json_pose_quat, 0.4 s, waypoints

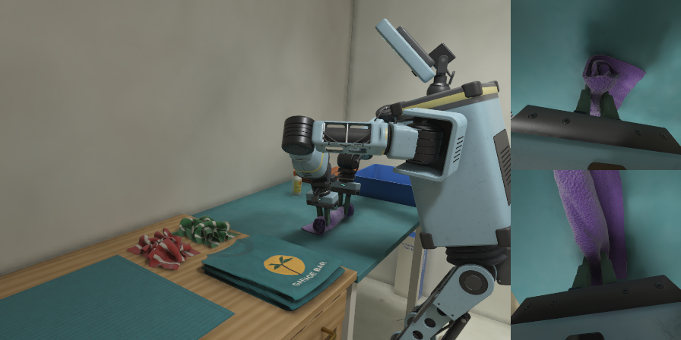R 404 -63 839, -4 19 -98, 100 -1 -5, 17. L 399 102 840, -5 -20 -98, 100 2 -5, 16. Base. Camera -267 1374 1381, 60 -76 -24, -78 -62 2
{"right": {"position": [0.404, -0.063, 0.839], "rotation": [0.083, -0.708, -0.699, -0.052], "gripper": 0.017}, "left": {"position": [0.399, 0.102, 0.840], "rotation": [0.053, 0.695, 0.711, -0.087], "gripper": 0.016}, "base": [0.000, 0.000, 0.000]}

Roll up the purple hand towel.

{"right": {"position": [0.393, -0.063, 0.841], "rotation": [0.172, -0.709, -0.683, 0.036], "gripper": 0.010}, "left": {"position": [0.391, 0.102, 0.842], "rotation": [-0.037, 0.682, 0.710, -0.173], "gripper": 0.008}}
